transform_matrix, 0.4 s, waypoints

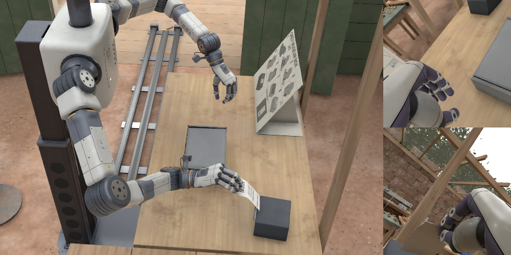R 570 -279 970, 89 -14 -43, 42 -6 90, 0, tips 14 40 124, 21 50 125, 5 54 124, -12 48 121, -27 50 109. L 508 182 962, -10 -14 -99, -82 57 0, 20, tips 15 -29 124, 21 -65 126, 4 -64 125, -13 -65 121, -27 -66 109. Base. Camera 485 -1335 2134, -5 75 -66, 100 6 0
right matrix: 0.149 0.422 0.894 0.570 0.989 -0.061 -0.136 -0.279 -0.003 0.904 -0.427 0.970; gripper: 0.000; thumb: 0.014 0.040 0.124; index: 0.021 0.050 0.125; middle: 0.005 0.054 0.124; ring: -0.012 0.048 0.121; little: -0.027 0.050 0.109
left matrix: -0.560 -0.823 -0.096 0.508 -0.811 0.568 -0.141 0.182 0.171 -0.001 -0.985 0.962; gripper: 0.020; thumb: 0.015 -0.029 0.124; index: 0.021 -0.065 0.126; middle: 0.004 -0.064 0.125; ring: -0.013 -0.065 0.121; little: -0.027 -0.066 0.109
base: 0.000 0.000 0.000

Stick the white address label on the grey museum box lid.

right matrix: 0.151 0.418 0.896 0.516 0.989 -0.065 -0.136 -0.174 0.001 0.906 -0.423 1.004; thumb: 0.017 0.054 0.119; index: 0.020 0.044 0.123; middle: 0.005 0.051 0.123; ring: -0.012 0.047 0.121
left matrix: -0.759 -0.647 -0.073 0.507 -0.644 0.762 -0.063 0.145 0.096 -0.001 -0.995 0.963; gripper: 0.021; index: 0.021 -0.065 0.125; middle: 0.004 -0.063 0.125
